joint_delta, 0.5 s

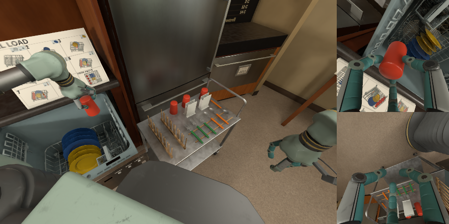R joints 81 61 -84 123 -131 110 116, 402 -289 441, 0 0 -100, 0 100 0, 34, tips 0 -25 146, 22 12 146, -21 12 147. L joints 96 91 -95 107 107 -96 79, 395 572 479, 23 15 -96, -81 -53 -27, 49, tips 0 32 146, 28 -16 146, -29 -17 146. Torso joints 358. Base. Head 20 48. Camera 98 28 916, 63 23 -74, 34 -94 0

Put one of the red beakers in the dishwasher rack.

R500499500499500500499501t500500500i500500501m500500500 L493597549391529470400485t500488496i484509494m517508494 B500500500
